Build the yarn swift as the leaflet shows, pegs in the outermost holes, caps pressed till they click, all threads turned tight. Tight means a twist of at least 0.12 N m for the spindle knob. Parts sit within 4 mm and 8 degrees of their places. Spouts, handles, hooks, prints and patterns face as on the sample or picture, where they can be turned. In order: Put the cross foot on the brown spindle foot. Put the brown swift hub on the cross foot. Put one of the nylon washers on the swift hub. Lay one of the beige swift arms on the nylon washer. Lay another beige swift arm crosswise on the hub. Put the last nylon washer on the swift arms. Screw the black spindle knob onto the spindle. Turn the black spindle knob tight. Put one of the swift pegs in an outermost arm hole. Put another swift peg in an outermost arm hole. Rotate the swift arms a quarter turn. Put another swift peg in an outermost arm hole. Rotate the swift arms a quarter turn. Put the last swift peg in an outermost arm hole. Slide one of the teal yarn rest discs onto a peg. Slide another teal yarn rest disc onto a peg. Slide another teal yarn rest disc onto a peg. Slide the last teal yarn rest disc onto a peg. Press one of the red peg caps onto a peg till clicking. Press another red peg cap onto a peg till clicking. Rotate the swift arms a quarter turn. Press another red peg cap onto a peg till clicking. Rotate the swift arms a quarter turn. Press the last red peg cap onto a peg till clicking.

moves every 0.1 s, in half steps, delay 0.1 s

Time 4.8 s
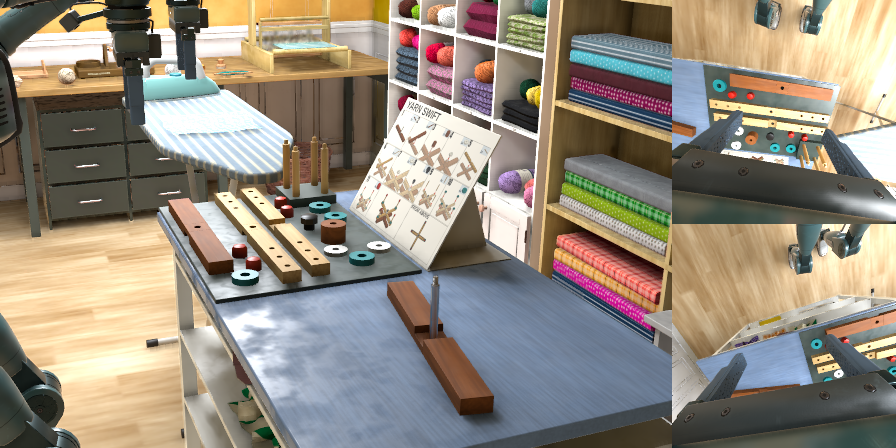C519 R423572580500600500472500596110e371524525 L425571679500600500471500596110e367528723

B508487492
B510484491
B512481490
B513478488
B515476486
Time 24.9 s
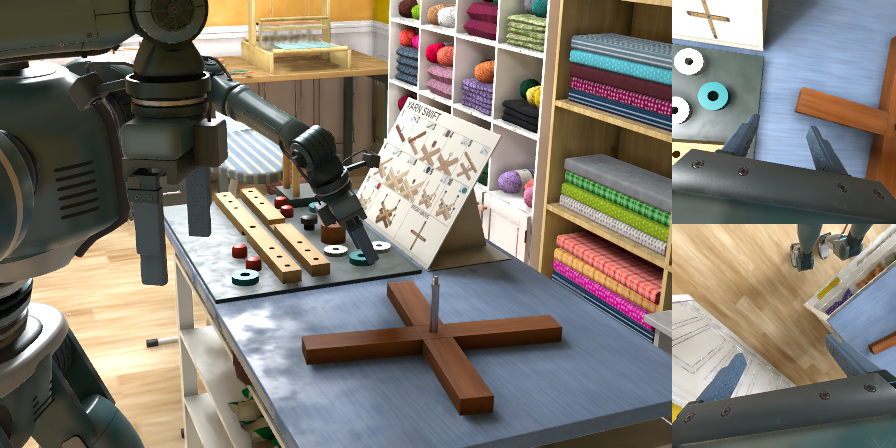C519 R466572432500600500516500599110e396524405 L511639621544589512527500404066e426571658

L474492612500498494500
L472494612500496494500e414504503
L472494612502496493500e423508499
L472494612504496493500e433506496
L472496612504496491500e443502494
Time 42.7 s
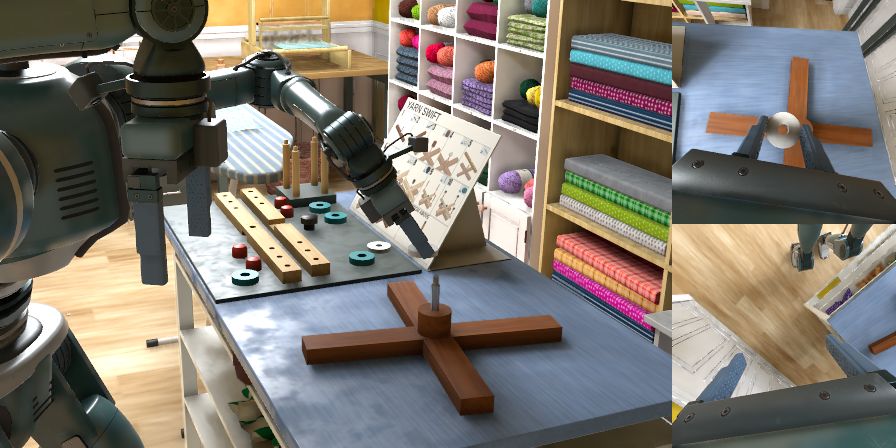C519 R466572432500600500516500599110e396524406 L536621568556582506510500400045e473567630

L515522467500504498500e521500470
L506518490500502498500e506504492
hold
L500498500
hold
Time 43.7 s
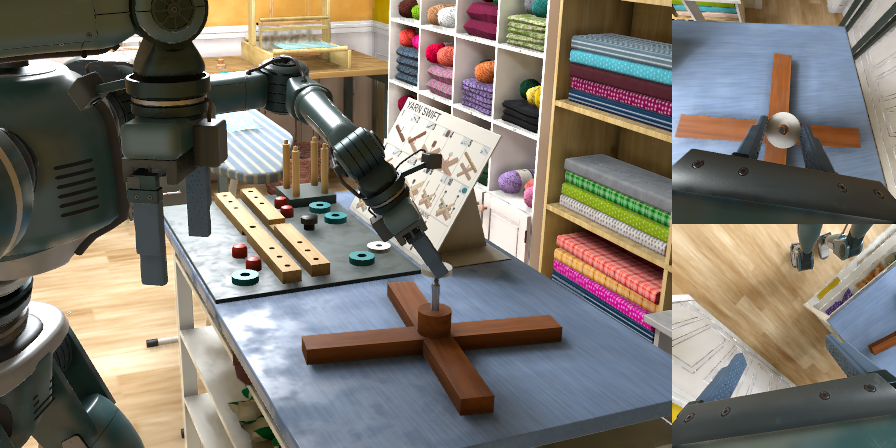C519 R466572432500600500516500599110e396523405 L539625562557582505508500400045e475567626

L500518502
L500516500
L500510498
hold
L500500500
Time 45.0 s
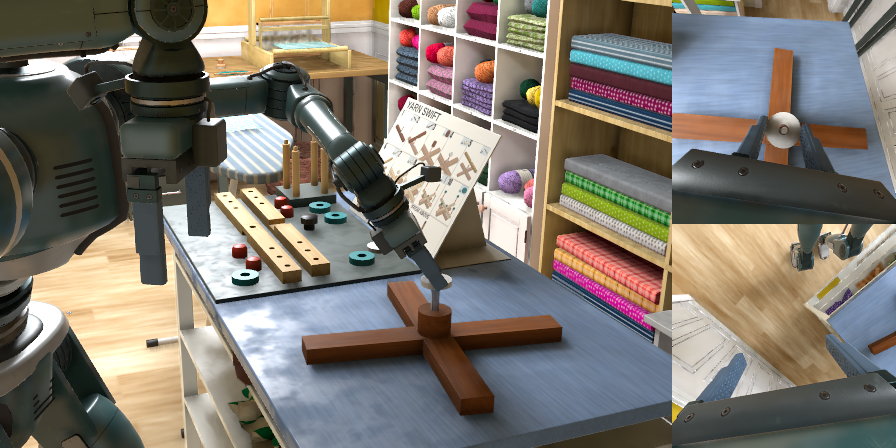C519 R466572432500600500516500599110e396523405 L539630562558581505508500400045e476570626

hold
hold
L499506502484500502500
L497500505471500501500
L499496504477500500500
L500498502
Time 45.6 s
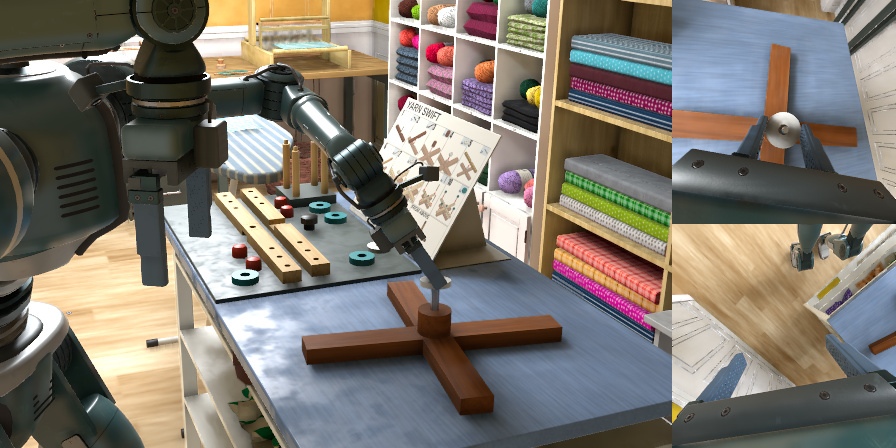C519 R466572432500600500516500599110e396523405 L539630563558581494508486401045e472571631

L501502498
L501502496
L500502494
L501502496502500500500
L499504496515500500500
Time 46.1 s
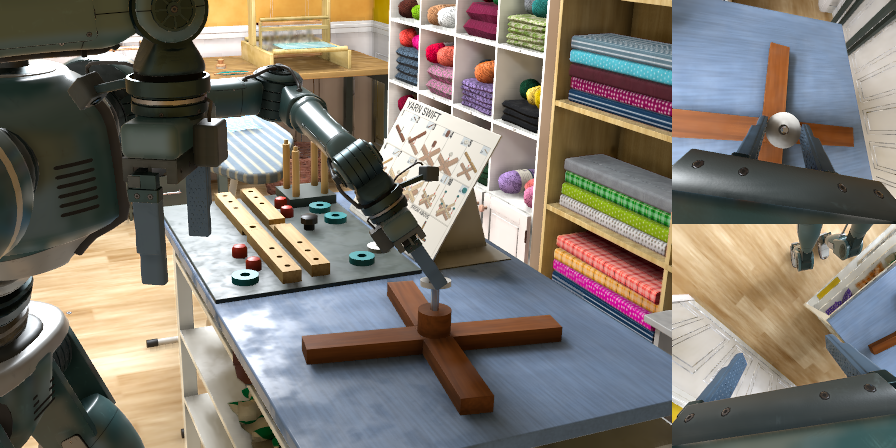C519 R466572432500600500516500599110e396523405 L539630562558581494508486401045e472572631

L500506498527500501500
L500504500521500501500e522488472
L500502500508500500500
hold
hold
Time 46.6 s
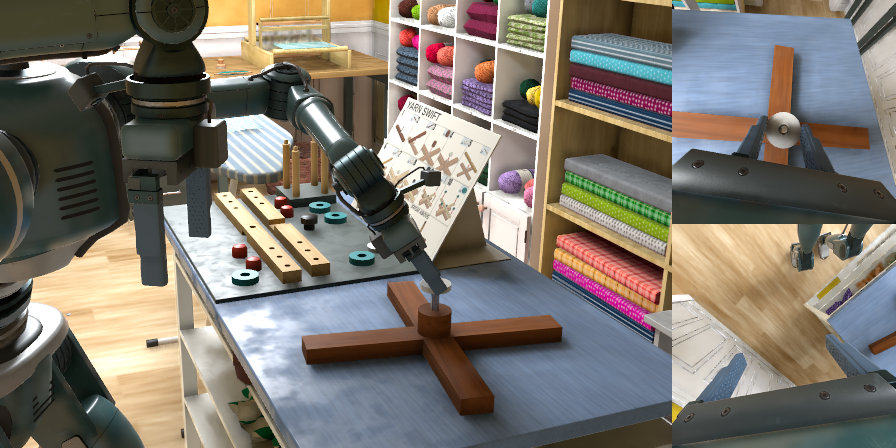C519 R466572432500600500516500599110e396524405 L539631562557582505509500400045e476570625

L500518500
L500538500
L500546500
L500538500500500500512
L498524500
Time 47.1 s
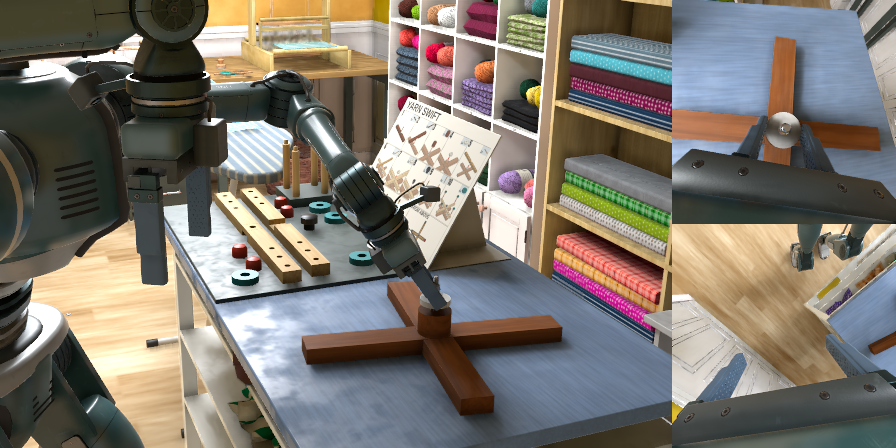C519 R466572432500600500516500599110e396524405 L539639562557582505509500400050e477574624

L500508500
hold
hold
hold
L500480500
L500458500
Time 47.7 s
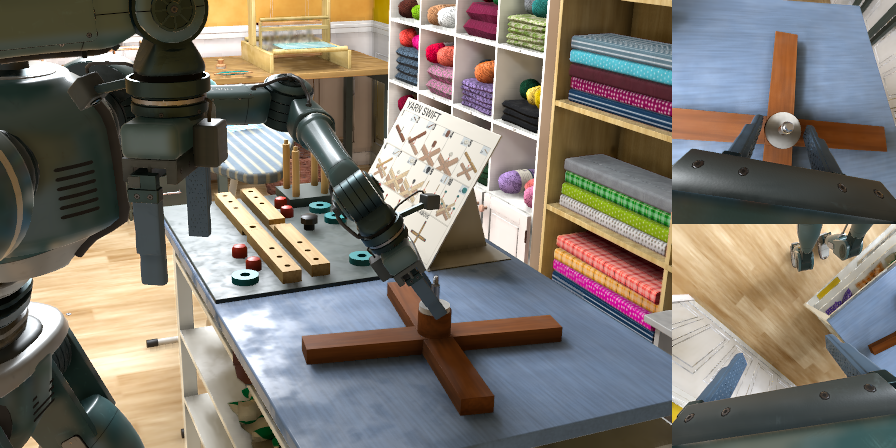C519 R466572432500600500516500599110e396524405 L539639562557582505509500400057e477574624

L499432504500496502500
L494414510500490502500e494458508
L489406521499484502500e490452511
L481410538499478504500
L467434564500468506500
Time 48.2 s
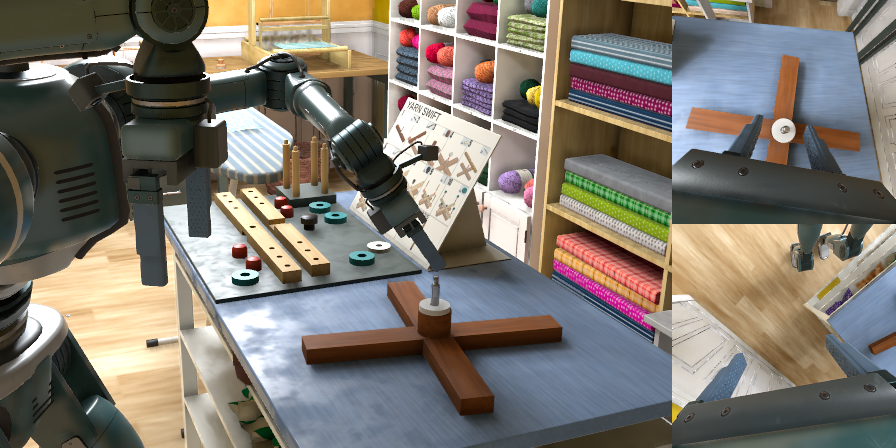C519 R466572432500600500516500599110e396524406 L536617567555583511520500402057e474564628

L453468584500460506500
L447500594498456507500
L446520596498456507492
L446530596498458507500
L444532597498460507500
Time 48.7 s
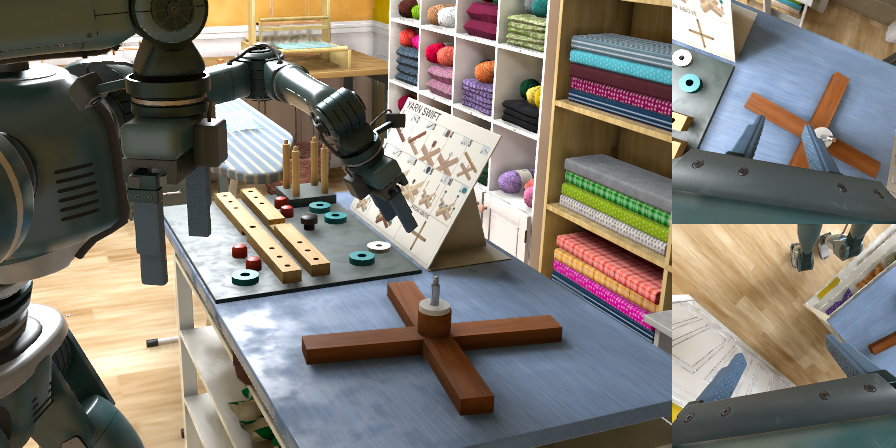C519 R466572432500600500516500599110e396524406 L523616591542586527555499416049e462565641

L444530597498460507500e439512546
L446530596497460505500e433508546
L448528596495462505500
L448526596495462505500
L445524594497462505500
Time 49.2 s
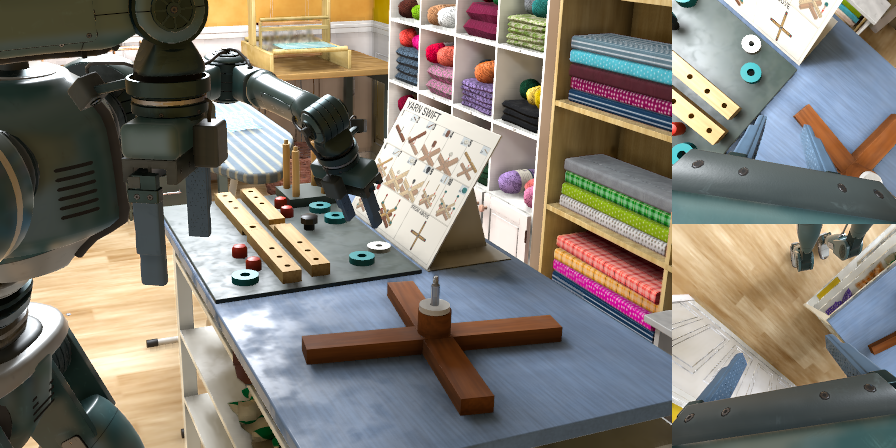C519 R466572432500600500516500599110e396524405 L509623614528589536579500438049e447568650

L445522594497462503500
L447520594497460503500
L448520596497460503500
L448520596496462501500
L446520596496462501500
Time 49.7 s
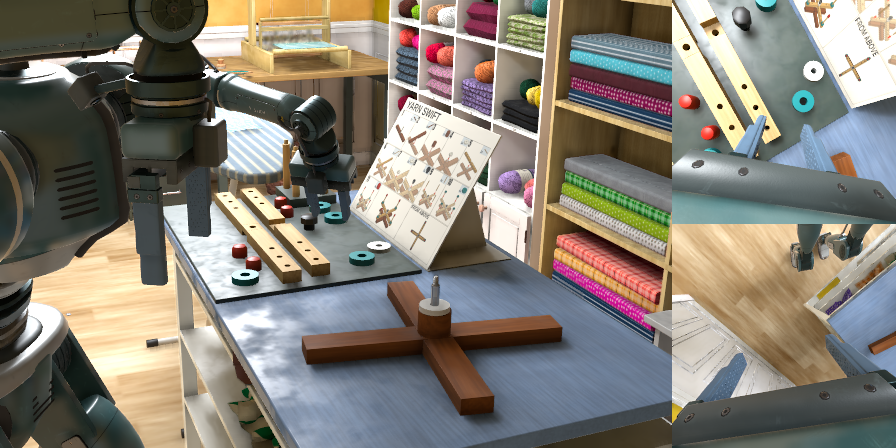C519 R466572432500600500516500599110e396524405 L493630642511591539597500474049e423571658

L445518594496460501500
L447518594496460501500e440510501
L447518594496458501500
L447520592496458499500
L450528587496458499500
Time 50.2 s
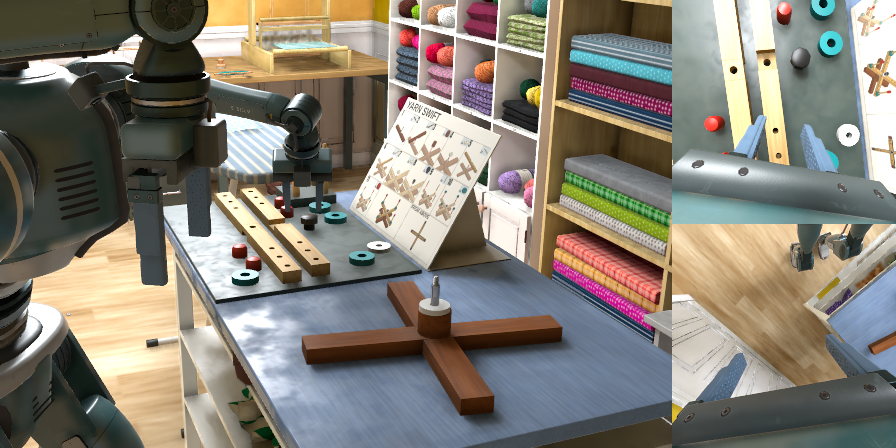C519 R466572432500600500516500599110e396524405 L479635667496593536599500512049e408573659

L455536577496458499500
L469538551498468500500
L482536527498480500500
L494522510500490500500
hold
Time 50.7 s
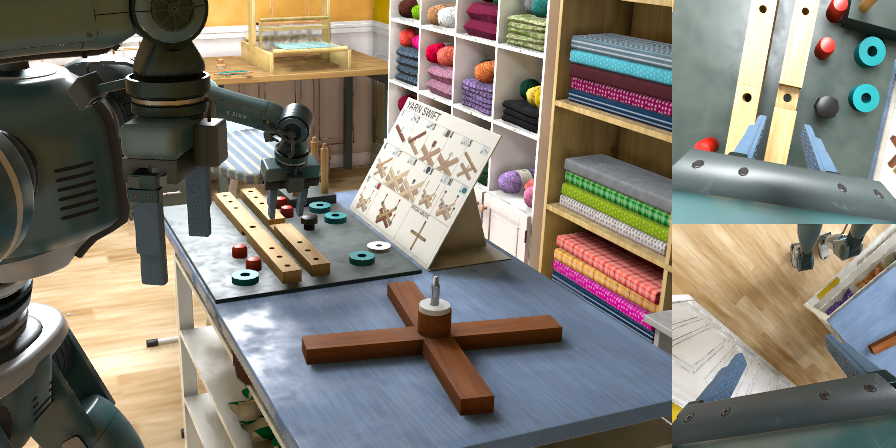C519 R466572432500600500516500599110e396524405 L471644679487594532593500536049e406572659

hold
hold
L500512500
L498524500e502504500
L499532502e508506500
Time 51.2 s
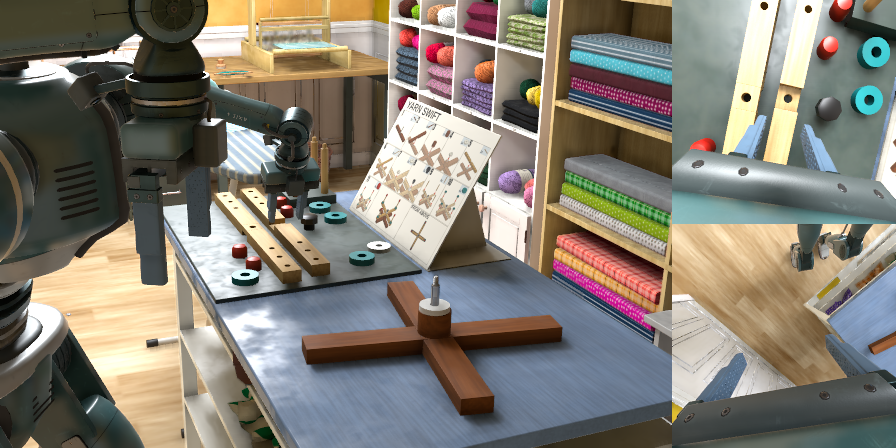C519 R466572432500600500516500599110e396524406 L471647679487594532593500537049e407573659

L500534502e508504500
L500534500
L500528500
L500516500
hold
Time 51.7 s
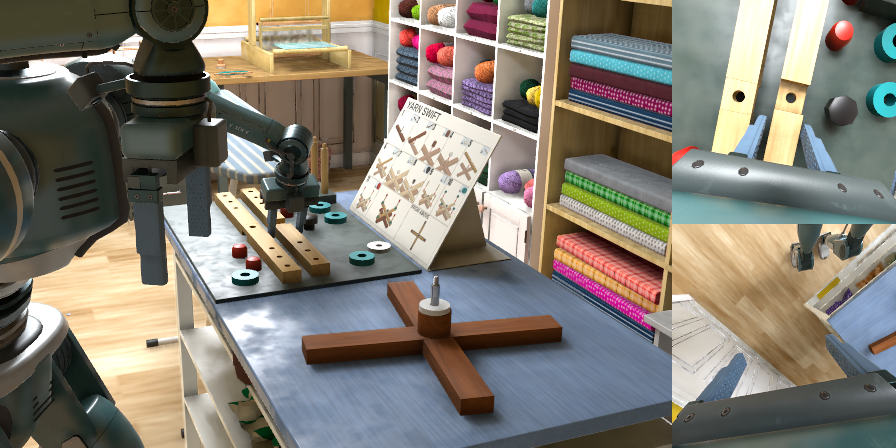C519 R466572432500600500516500599110e396524405 L471654680487594532593500536049e409573659

hold
L500500500500500500460
L500500500500500500460
L500500500500500500460
L500500500500500500463
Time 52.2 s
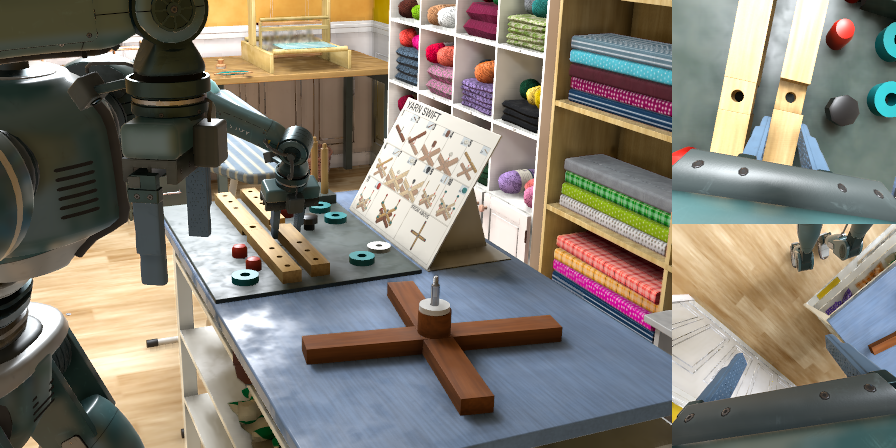C519 R466572432500600500516500599110e396524405 L471654680487594532593500536037e409573659

L500496500
L500480500
L501460498
L507440488
L514430474500502500500
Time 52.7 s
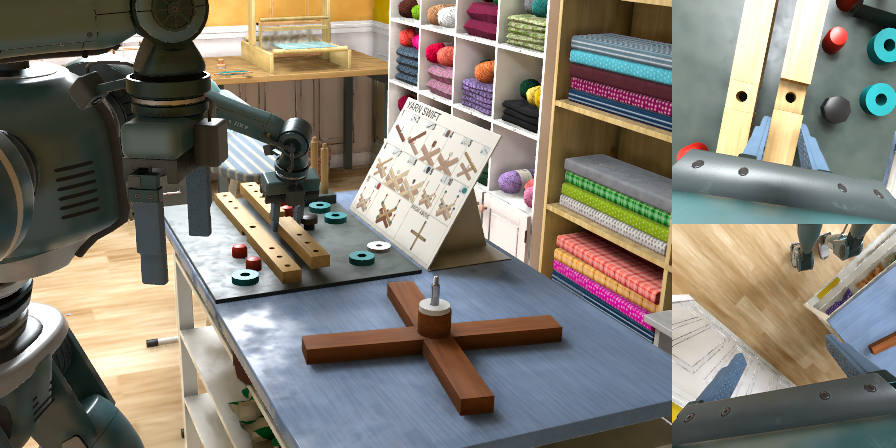C519 R466572432500600500516500599110e396524405 L471649679487594532593500537036e408573659

L530440445500504500500
L544460419500504500500
L551480407500504500500
L552490402500504502500
L552492402500504502500
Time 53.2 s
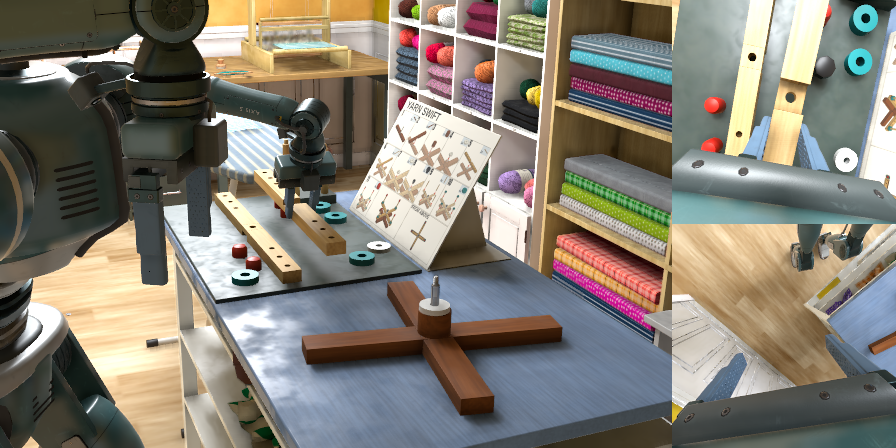C519 R466572432500600500516500599110e396524405 L481637661488594532594500534036e414572659

L552492402500506500500
L552488402500506500500
L550484403500506500500
Re500500500 L552482402500506500500e586488472
L550480405500506500500e584484466
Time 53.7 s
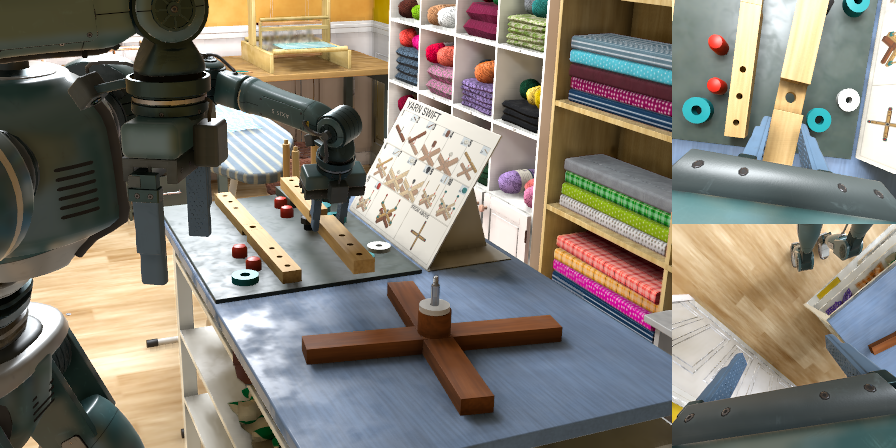C519 R466572432500600500516500599110e396524405 L495635635489594532595500530036e435570655

L553476406500508500500e583482461
L550476405500508500500
L550474405500506500500
L551474407500506500500
L550474405500506500500
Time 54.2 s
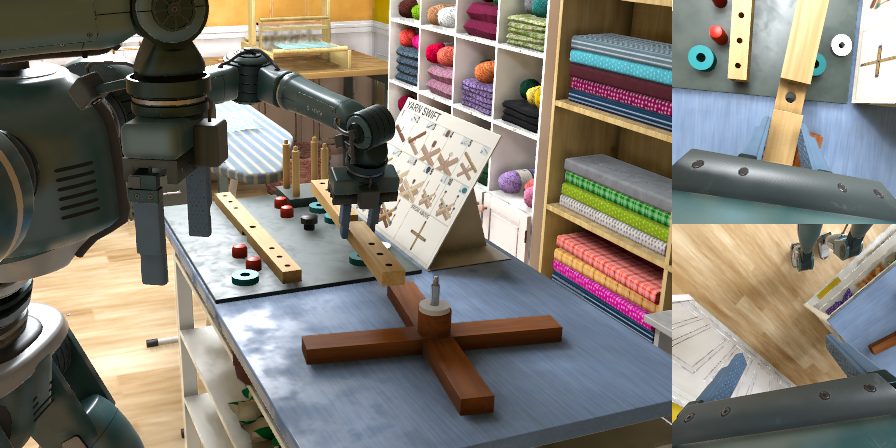C519 R466572432500600500516500599110e396524406 L511628607491594533597501524036e462566641

L550476405502506500500
L552476404
L550478405500504498500e562484417
L552478402
L552480404
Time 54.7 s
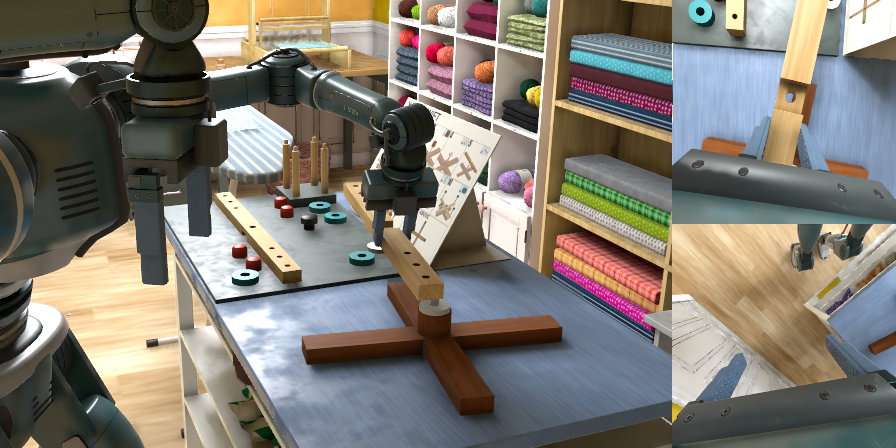C519 R466572432500600500516500599110e396524406 L523623584493594533598500521036e477564624

L550484405
L550488405
L548496405
L545506415
L532520440
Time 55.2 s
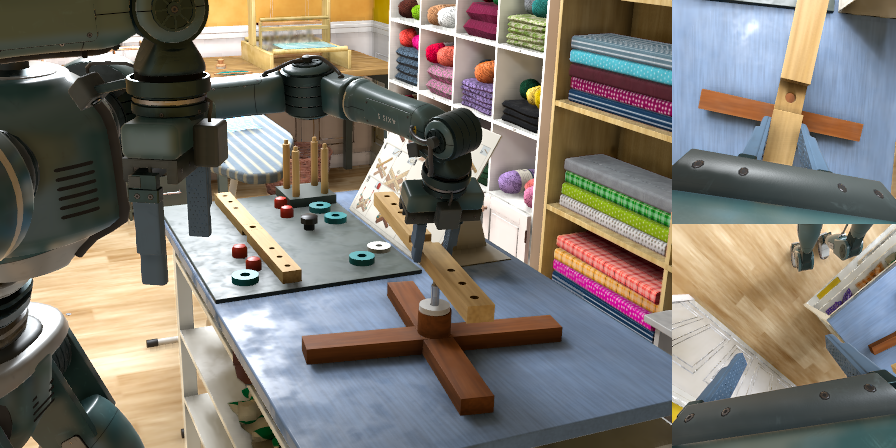C519 R466572432500600500516500599110e396524406 L536620558493594533598501521036e488563597

L517526471
L508518492
L502506500
hold
hold
L499502502502498501500
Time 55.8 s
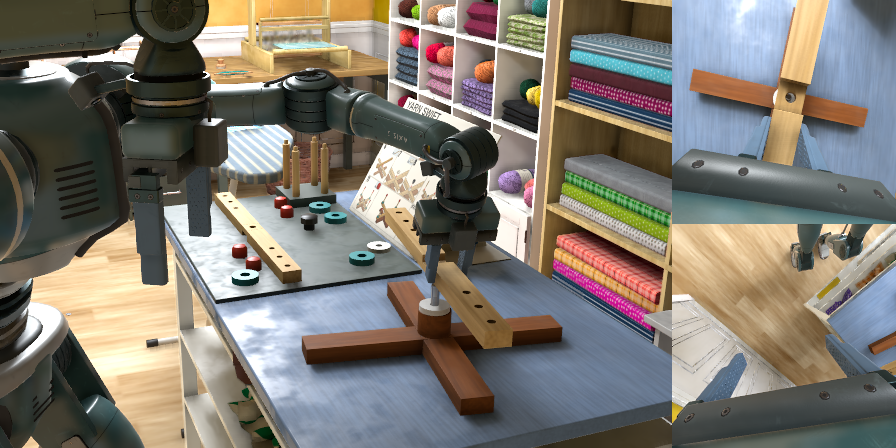C519 R466572432500600500516500599110e396524405 L540625552493594533598500520036e490566586

L497508505
L499516502
L499520502
L498514500
L500504500
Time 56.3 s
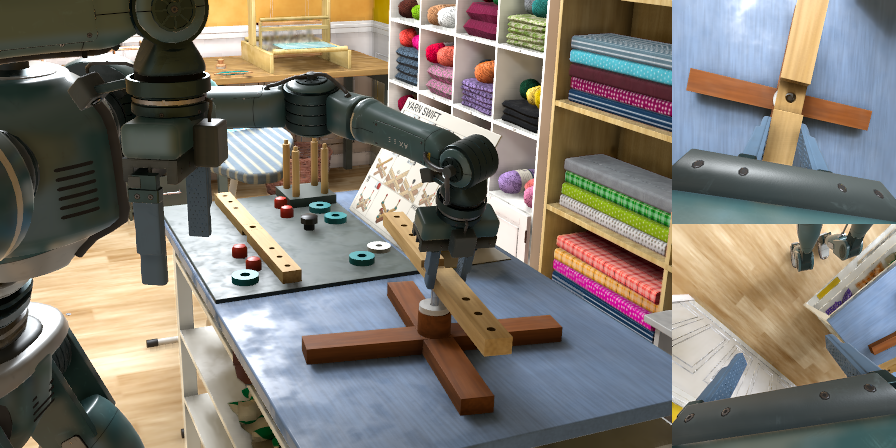C519 R466572432500600500516500599110e396524405 L540628553492594533598501521036e490568586

hold
hold
hold
L501500498
L501510498
L500516500
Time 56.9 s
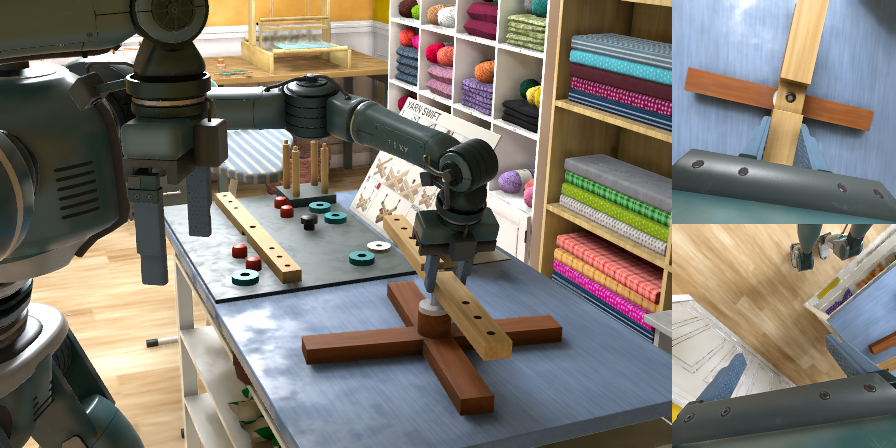C519 R466572432500600500516500599110e396524405 L540629552492594533598501521036e490569585

L498512500
hold
hold
L498502500499498488500
L496498499501500479500
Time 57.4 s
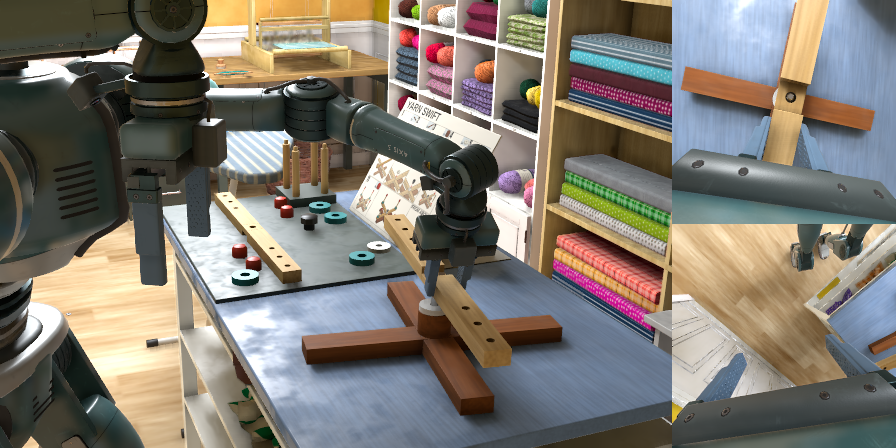C519 R466572432500600500516500599110e396524405 L540630552493593535598499521036e490569585

L496498499500500485500
L498500500
L502500501
L504500501
L504502501
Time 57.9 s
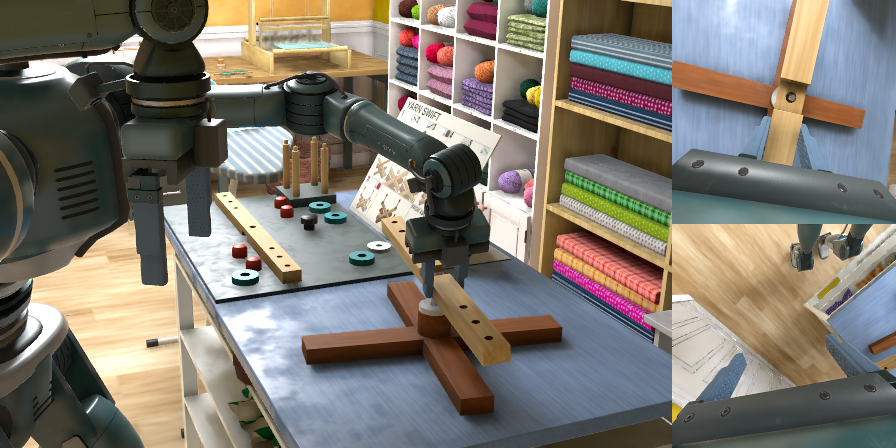C519 R466572432500600500516500599110e396524405 L540630552502594535597490521036e489568588

L504500501
L502502500498500509500
L500504500497502519500
L500504500498502515500
hold
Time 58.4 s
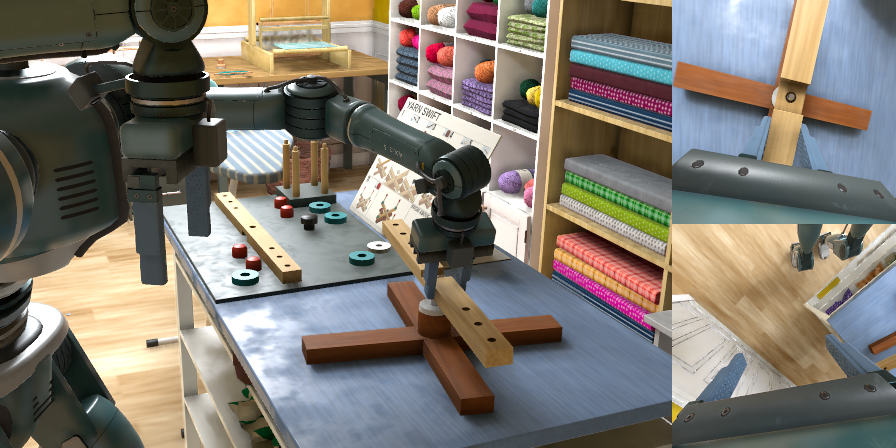C519 R466572432500600500516500599110e396524405 L540631552495594534598498521036e490569586

hold
L500512500
L500526500
L500532500
L500530500500500500510
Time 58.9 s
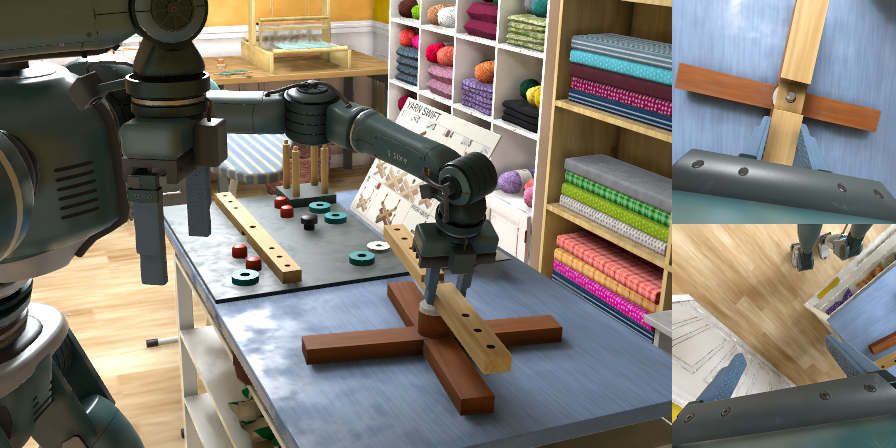C519 R466572432500600500516500599110e396524405 L540635552493594533598500521036e490572585

L500518500
hold
hold
hold
hold
L500482500
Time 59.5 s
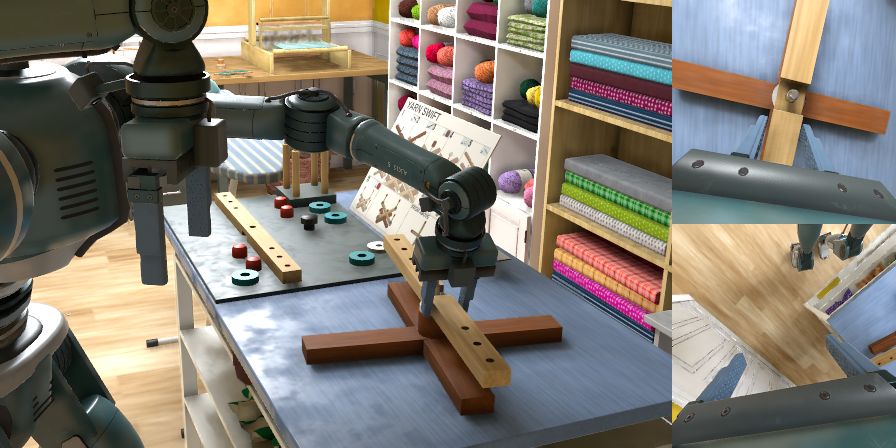C519 R466572432500600500516500599110e396524405 L540638552493594533598500521046e490573584

L498460500
L493436512
L483426531498498500500
L469440557496500499500
L455464577494500500500
